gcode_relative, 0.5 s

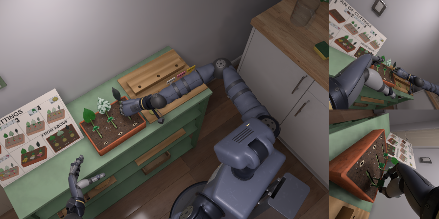R 664 -30 96, 71 -16 -69, 26 96 5, 8, tips 16 31 124, 18 62 126, 7 45 63, -10 43 56, -22 42 51. L 516 303 254, 1 -98 -19, -100 -2 6, 96, tips 15 12 123, 21 -106 124, 4 -106 125, -13 -107 122, -28 -104 102. Base. Camera 56 451 1480, 29 -38 -88, -78 -63 2

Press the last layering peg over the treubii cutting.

T1 G91 G1 X-1.1 Y-0.5 Z-22.9 A0.0 B0.0 C0.0 S0.0
T1 M100 (thumb) 0.1 1.1 0.0
T1 M100 (index) 0.2 -2.1 -1.0
